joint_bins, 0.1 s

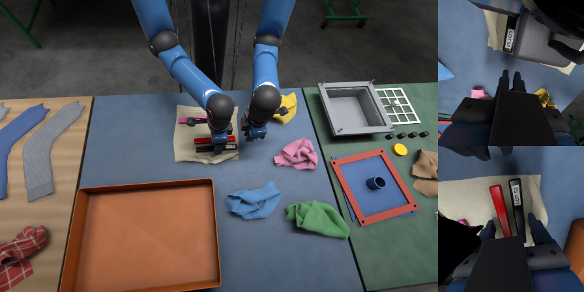R joints -35 13 89 0 -102 -62, 438 38 32, 0 0 -100, 99 12 0, 72. L joints -10 1 110 0 -111 -73, 427 156 61, 0 0 -100, -99 -13 0, 13. Torso joints 706. Base. Camera 738 10 704, -39 5 -92, 0 100 6

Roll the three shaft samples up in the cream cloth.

128 128 126 128 130 128 196 128 128 128 128 128 128 34 128 128 128 128
